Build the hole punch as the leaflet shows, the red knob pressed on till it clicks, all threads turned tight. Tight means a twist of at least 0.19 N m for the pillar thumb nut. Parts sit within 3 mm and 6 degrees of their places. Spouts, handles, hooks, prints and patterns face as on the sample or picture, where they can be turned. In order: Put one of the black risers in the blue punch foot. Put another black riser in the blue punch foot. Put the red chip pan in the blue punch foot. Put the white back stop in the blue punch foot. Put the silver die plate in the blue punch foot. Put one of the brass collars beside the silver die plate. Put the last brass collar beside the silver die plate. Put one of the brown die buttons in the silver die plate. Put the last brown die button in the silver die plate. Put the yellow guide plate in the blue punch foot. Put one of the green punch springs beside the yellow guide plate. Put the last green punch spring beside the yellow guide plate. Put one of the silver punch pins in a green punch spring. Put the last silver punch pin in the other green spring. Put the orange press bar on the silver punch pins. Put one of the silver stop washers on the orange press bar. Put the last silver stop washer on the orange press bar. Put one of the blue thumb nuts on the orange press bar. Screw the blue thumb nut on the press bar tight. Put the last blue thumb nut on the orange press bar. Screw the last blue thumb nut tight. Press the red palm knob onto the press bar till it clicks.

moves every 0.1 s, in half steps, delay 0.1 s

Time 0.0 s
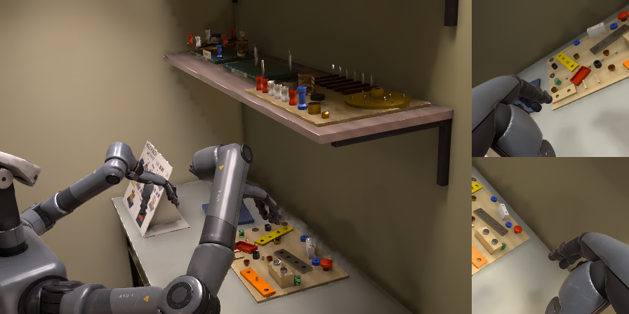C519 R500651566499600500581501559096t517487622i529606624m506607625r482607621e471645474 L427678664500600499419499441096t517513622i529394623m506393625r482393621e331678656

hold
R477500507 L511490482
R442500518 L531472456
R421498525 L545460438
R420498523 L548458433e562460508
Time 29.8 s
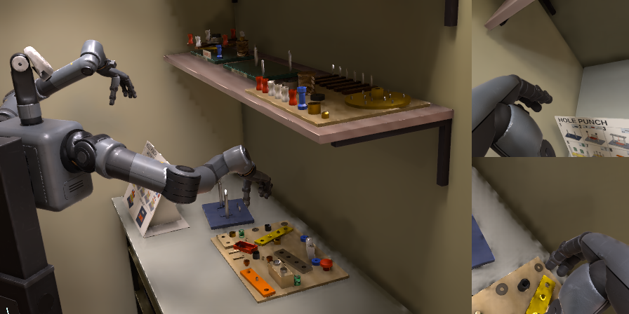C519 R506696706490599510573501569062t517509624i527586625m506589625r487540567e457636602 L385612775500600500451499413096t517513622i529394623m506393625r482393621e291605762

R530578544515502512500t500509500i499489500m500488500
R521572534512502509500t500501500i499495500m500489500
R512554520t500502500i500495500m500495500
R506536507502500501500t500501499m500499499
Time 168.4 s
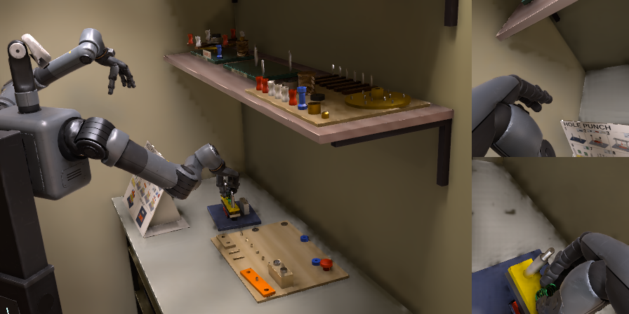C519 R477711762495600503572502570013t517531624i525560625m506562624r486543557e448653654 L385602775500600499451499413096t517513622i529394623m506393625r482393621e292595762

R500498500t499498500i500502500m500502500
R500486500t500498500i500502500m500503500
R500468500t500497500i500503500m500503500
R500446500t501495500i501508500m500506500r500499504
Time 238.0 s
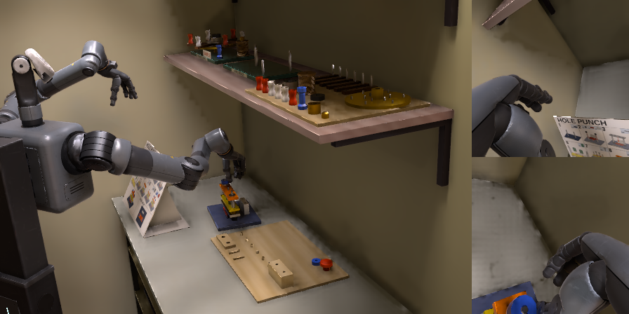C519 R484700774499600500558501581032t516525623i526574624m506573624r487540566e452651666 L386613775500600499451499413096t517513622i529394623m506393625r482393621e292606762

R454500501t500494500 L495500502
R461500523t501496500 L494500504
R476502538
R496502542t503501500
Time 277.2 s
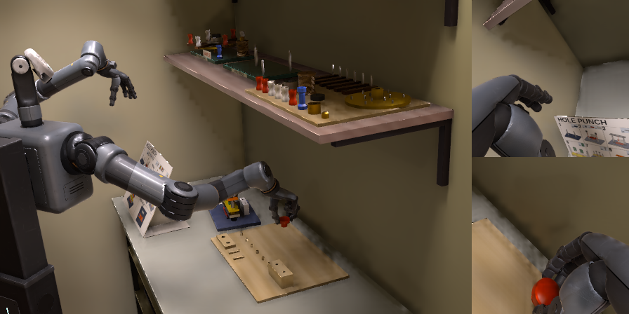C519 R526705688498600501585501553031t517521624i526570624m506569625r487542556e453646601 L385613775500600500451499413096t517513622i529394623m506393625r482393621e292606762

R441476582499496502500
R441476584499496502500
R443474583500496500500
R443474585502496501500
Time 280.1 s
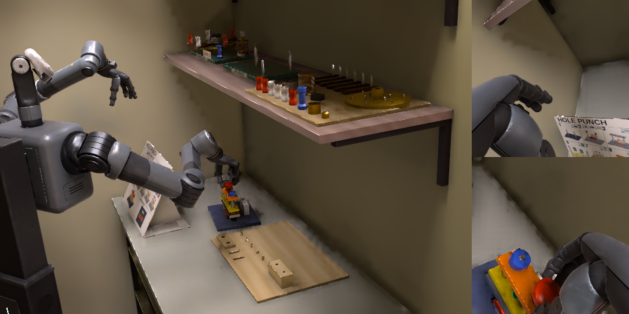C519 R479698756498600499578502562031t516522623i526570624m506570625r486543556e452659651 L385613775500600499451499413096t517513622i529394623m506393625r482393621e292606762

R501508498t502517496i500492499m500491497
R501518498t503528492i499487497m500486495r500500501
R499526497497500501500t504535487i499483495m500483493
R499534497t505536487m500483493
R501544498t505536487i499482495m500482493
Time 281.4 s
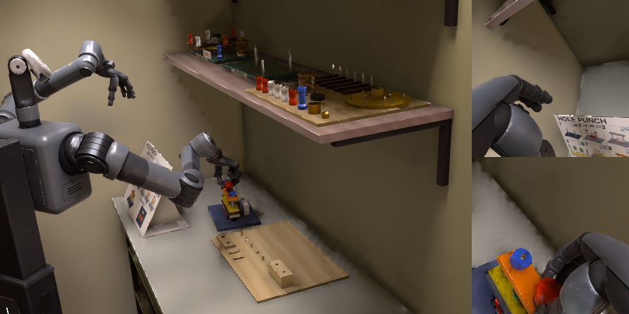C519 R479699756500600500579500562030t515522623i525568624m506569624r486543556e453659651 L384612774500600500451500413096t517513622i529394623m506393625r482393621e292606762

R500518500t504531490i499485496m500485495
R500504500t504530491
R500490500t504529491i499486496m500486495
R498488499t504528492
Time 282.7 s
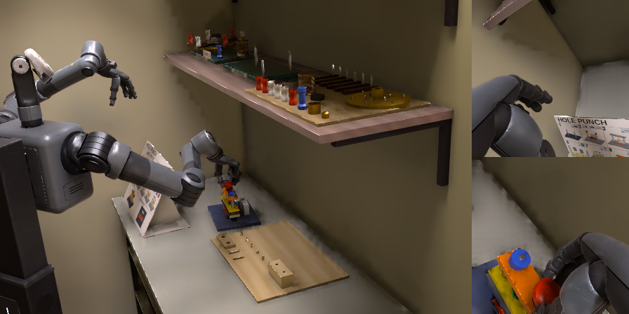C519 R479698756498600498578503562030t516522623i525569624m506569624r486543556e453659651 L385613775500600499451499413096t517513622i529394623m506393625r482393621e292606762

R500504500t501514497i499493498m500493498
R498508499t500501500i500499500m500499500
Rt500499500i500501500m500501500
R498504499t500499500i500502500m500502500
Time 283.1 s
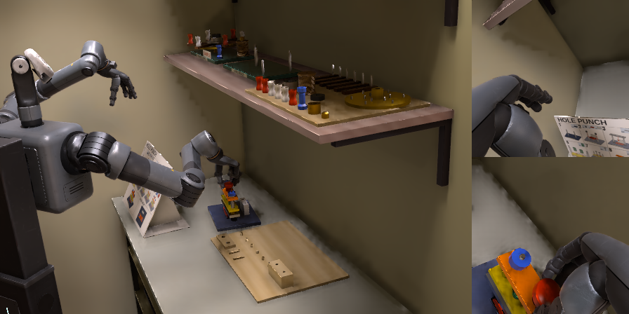C519 R479699756498600498578502562032t515521624i526570625m506570625r486543556e453659651 L385613775500600499451499413096t517513622i529394623m506393625r482393621e292606762

R500496500t500498500i500502500m500502500
R500484500t500498500i500503500m500503500
R500462500t501493500i501507500m500508500r500499504
R498444499t501495500m500506500r500499505
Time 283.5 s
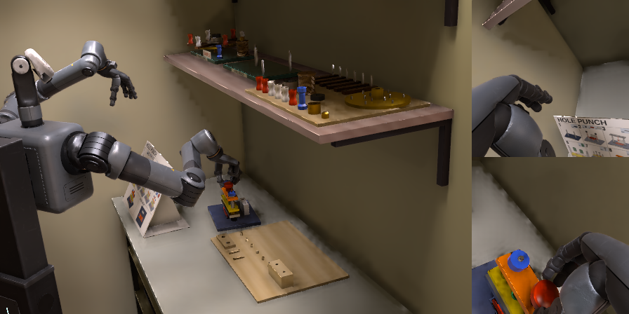C519 R479696756498600498578503562038t515518623i526573625m506573625r486543556e453659651 L385613775500600499451499413096t517513622i529394623m506393625r482393621e292606762

R498428499t501497500r500499505
R501422498t501500500i500501500r500499505
R500428500r500499505
R500440500t500501500r500499504e512474509
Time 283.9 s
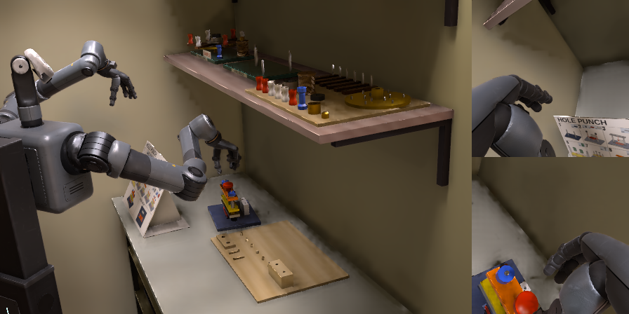C519 R479680756498600498578502562047t517515624i526578625m506578625r487541563e455655653 L385613775500600499451499413096t517513622i529394623m506393625r482393621e292606762

R500456500t500501500r500499503
R500472500
R500486500
hold
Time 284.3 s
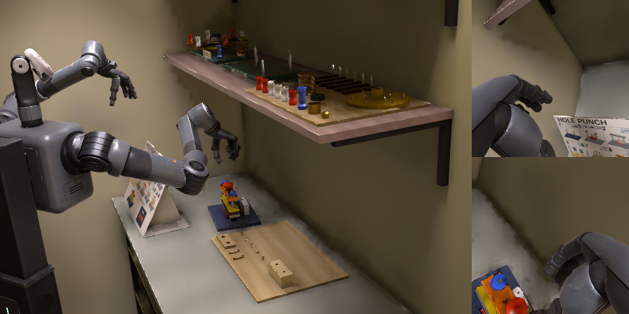C519 R479672756498600498578503562046t517515624i526578625m506578625r487540567e457650654 L385613775500600499451499413096t517513622i529394623m506393625r482393621e292606762

hold
hold
hold
hold
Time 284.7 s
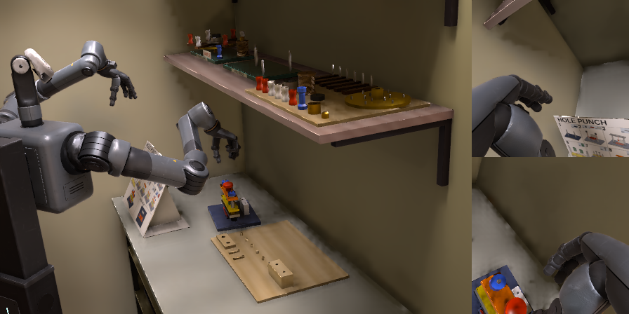C519 R479672756498600498578503562046t517515624i526578625m506578625r487540567e457650654 L385613775500600499451499413096t517513622i529394623m506393625r482393621e292606762

hold
hold
hold
hold
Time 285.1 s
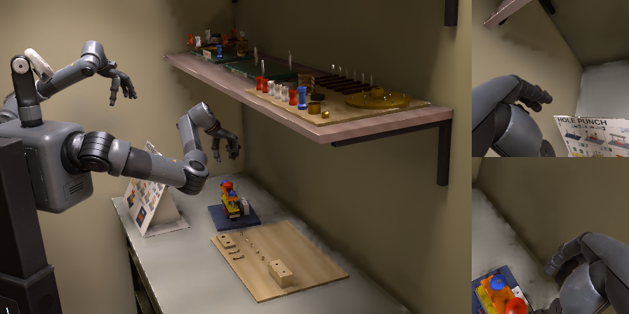C519 R479672756498600498578503562046t517515624i526578625m506578625r487540567e457650654 L385613775500600499451499413096t517513622i529394623m506393625r482393621e292606762

done
